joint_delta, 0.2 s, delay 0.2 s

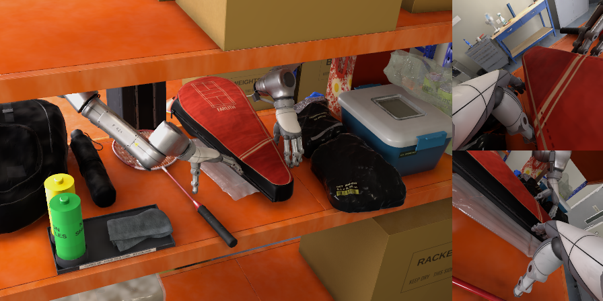R joints 74 76 -100 89 -24 34 85, 638 -292 38, 17 10 -98, 26 95 15, 104, tips 9 -7 134, 27 139 121, 6 145 127, -15 139 120. L joints 80 36 -83 99 51 -58 71, 698 -37 56, -3 -6 -100, -92 39 0, 99, tips 9 6 134, 25 -109 135, 7 -109 135, -11 -110 132. Torso joints 689. Base. Camera 1612 -1269 1064, -57 61 -55, 70 71 5

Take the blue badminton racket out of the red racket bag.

R469488532506531485473500t500500500i500500500r500500500 L500500500500500500500501t500501500i500500500m500500500r500500499 B500500500
